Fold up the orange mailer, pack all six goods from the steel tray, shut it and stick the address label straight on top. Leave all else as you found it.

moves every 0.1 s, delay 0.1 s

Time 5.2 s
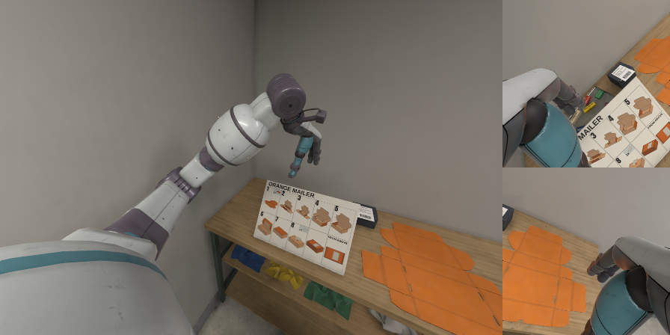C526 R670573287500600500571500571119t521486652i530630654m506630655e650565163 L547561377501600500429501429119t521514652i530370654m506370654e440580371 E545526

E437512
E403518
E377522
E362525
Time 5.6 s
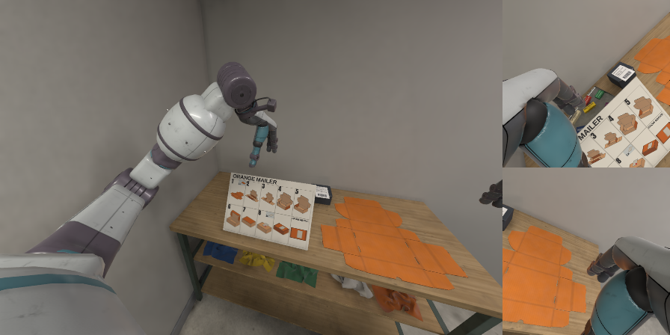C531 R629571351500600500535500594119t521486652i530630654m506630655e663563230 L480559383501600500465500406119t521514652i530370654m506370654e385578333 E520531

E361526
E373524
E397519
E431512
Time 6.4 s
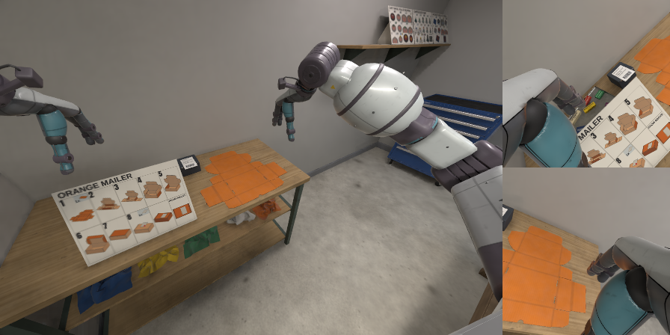C537 R534568403500600500475500597119t521486652i530630654m506630655e631561323 L394556343500600501525501403119t521514652i530370654m506370654e345575247 E485537

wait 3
B500499500
B501497501
B502495502
B502492502
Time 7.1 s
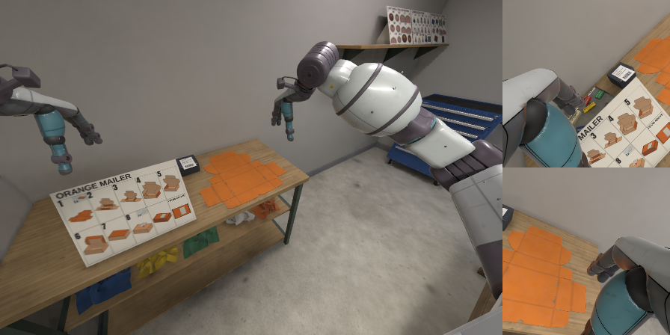C537 R534568403501600500475500597119t521486652i530630654m506630655e631561323 L394556343500600501525501403119t521514652i530370654m506370654e345575247 E485537

B503489503
B504486504
B505483505
B505481506
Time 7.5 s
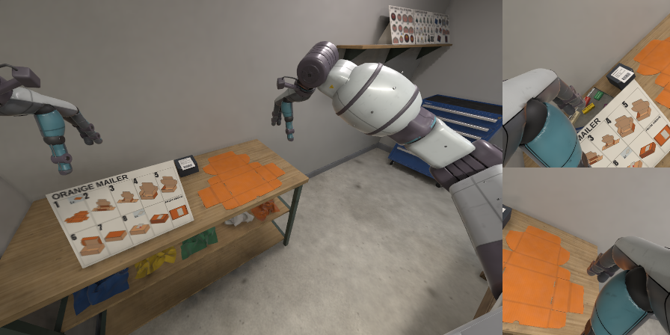C537 R534568403501600500475500597119t521486652i530630654m506630655e631561323 L394556343500600501525501403119t521514652i530370654m506370654e345575247 E485537

B506479506
B506477507
B507474507
B508472508
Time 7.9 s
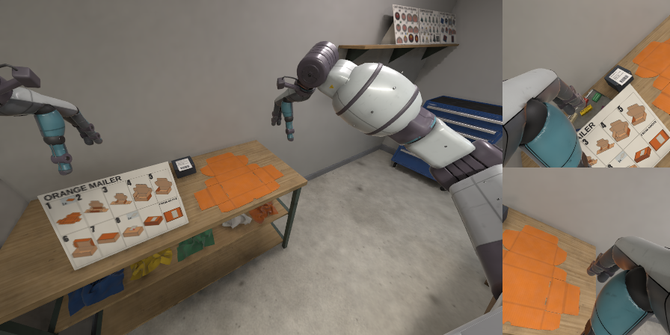C537 R534568403501600500475500597119t521486652i530630654m506630655e630561322 L394556343500600501525501403119t521514652i530370654m506370654e344575247 E485537

B509471509
B509469510
B509467510
B510465510
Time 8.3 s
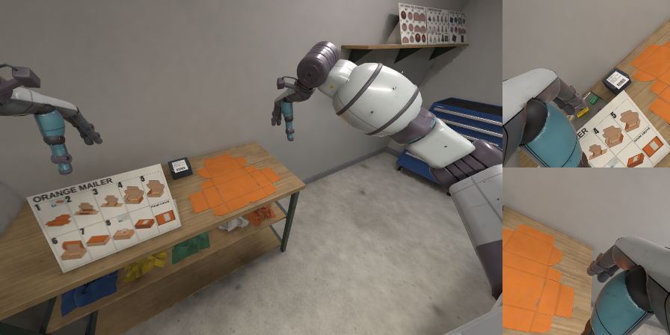C537 R534568403501600500475500597119t521486652i530630654m506630655e631561323 L394556343500600501525501403119t521514652i530370654m506370654e345575247 E485537

B510464510
B510463511
B511462511
B511462511
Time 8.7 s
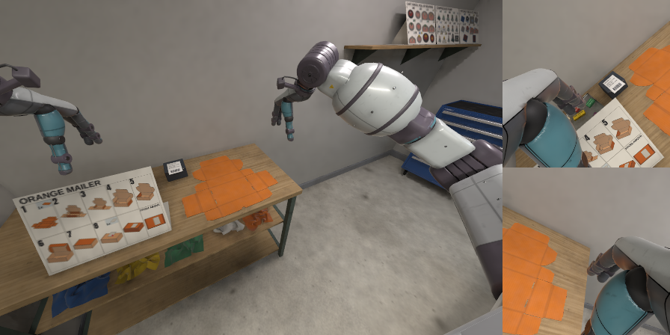C537 R534568403500600500475500597119t521486652i530630654m506630655e631561323 L394556343500600501525501403119t521514652i530370654m506370654e345575247 E485537

B511461511
B511460512
B512460512
B512460512
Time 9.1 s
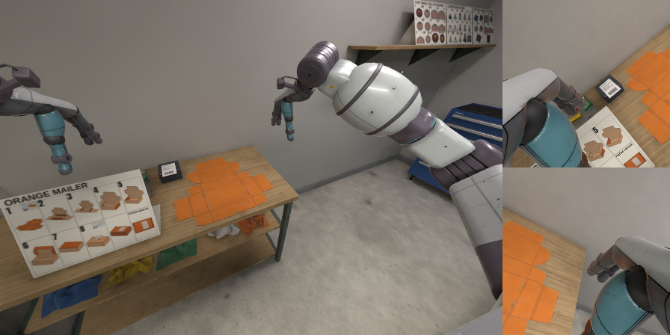C537 R534568403500600500475500597119t521486652i530630654m506630655e631561323 L394556343500600501525501403119t521514652i530370654m506370654e345575247 E485537

B511461511
B511461511
B511462511
B511462512
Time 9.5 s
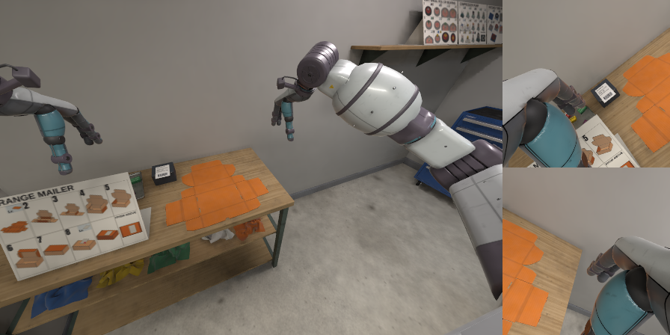C537 R534568403500600500475500597119t521486652i530630654m506630655e631561323 L394556343500600501525501403119t521514652i530370654m506370654e345575247 E485537

B510463511
B510464511
B510466510
B510467510
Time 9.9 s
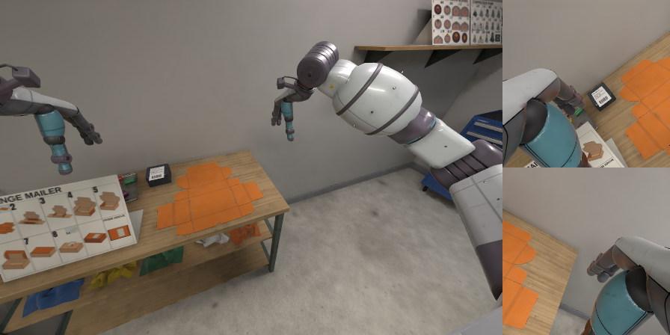C537 R534568403500600500475500597119t521486652i530630654m506630655e630561323 L394556343500600501525501403119t521514652i530370654m506370654e345575247 E485537

B509469509
B508471508
B507473508
B507474508
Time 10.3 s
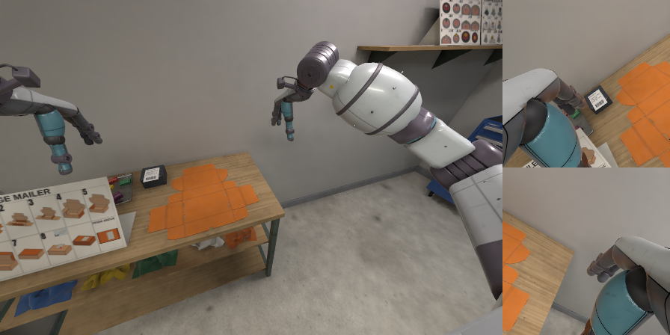C537 R534568403500600500475500597119t521486652i530630654m506630655e631561323 L394556343500600501525501403119t521514652i530370654m506370654e345575247 E485537

B507476507
B506479506
B505482505
B504484505
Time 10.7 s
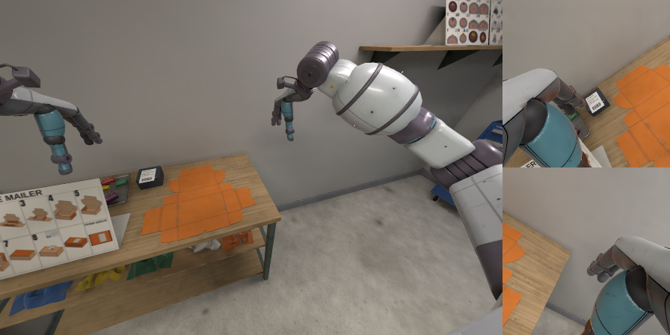C537 R534568402500600500475500597119t521486652i530630654m506630655e630561323 L394556343500600501525501403119t521514652i530370654m506370654e345575246 E485537

B504487504
B503489503
B502492502
B502495502
